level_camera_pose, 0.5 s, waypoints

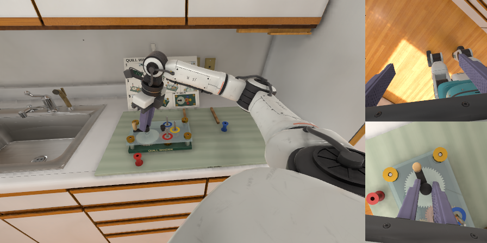R -150 356 484, -28 95 13, 42 0 91, 23. L -315 207 -82, 0 100 0, 62 0 78, 128. Base. Head -51 35. Camera 450, 0 57 82, 100 0 0
R462589371472595513542500591023 L421552229500600500562500578128 B500500500 E500500

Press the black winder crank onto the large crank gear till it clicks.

R463588371473595513542500591000 L421552230500600500562500578128
